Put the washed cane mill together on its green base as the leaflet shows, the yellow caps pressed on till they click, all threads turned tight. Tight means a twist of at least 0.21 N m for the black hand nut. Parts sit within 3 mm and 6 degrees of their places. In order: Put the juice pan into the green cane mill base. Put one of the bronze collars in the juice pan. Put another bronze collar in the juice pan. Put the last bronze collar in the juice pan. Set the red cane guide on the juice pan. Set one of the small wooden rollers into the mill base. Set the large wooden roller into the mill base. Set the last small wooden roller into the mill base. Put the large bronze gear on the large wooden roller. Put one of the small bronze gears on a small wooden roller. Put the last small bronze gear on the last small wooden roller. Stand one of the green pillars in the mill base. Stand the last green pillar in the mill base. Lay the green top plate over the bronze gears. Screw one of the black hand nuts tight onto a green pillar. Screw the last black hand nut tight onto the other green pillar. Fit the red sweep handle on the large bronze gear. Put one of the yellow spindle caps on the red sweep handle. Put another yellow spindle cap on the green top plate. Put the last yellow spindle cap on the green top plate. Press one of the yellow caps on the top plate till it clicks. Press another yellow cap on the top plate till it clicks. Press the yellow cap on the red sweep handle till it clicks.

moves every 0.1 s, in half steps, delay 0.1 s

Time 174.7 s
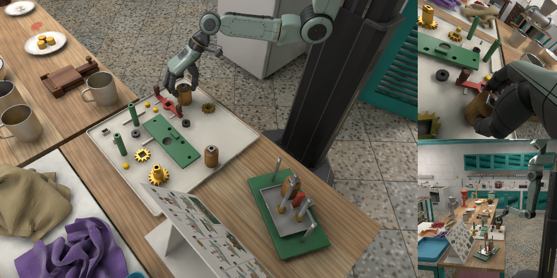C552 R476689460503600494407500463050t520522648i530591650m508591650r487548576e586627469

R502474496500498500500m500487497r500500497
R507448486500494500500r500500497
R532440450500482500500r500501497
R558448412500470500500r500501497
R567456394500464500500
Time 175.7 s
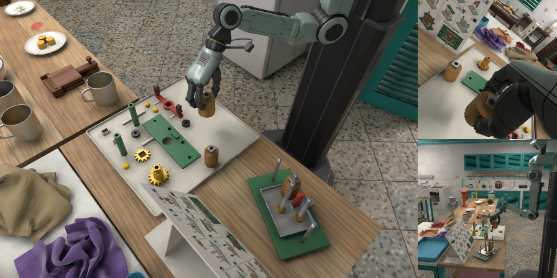C552 R500667423505600497433501425050t519521649i531590650m508590650r487550569e596627469

R571458392498462497500
R569456390498460497500
R567456390496460498500
R567456390497462499500
R569458390497462499500
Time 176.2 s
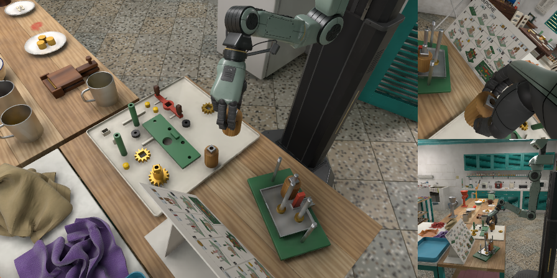C552 R519656393506600499465501406050t520521649i531590650m508590650r487552567e591627468

R571458389498460497500
R569456390498460497500
R567456390497462499500
R567458390497462499500
R569456390498462497500
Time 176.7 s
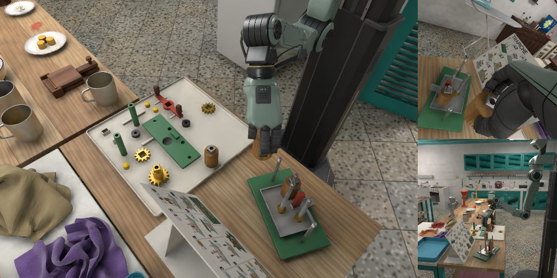C552 R538645364506600501500501400050t520521649i531590650m508590650r487552567e580625455

R568462396498464497500
R559474404497466499500
R537502440497478499500
R514528477
R502526499
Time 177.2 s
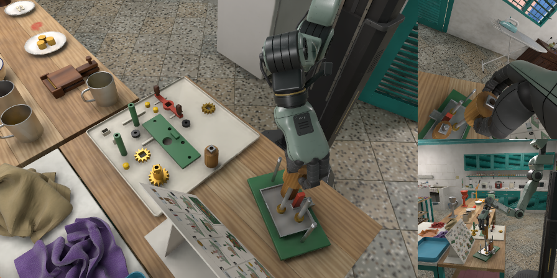C552 R552641342506600503528501404050t520521649i531590650m508590650r487552567e574620436

hold
R498498501
hold
hold
hold
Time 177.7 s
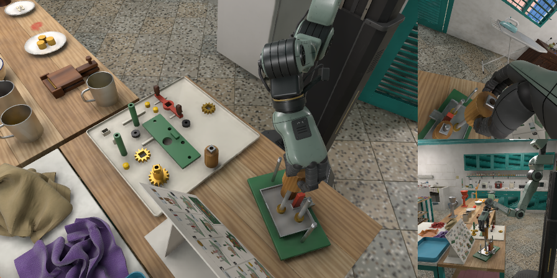C552 R552643342507600502527500404050t520521649i531590650m508590650r487552567e575620437

R500498500
hold
R499498498
hold
hold
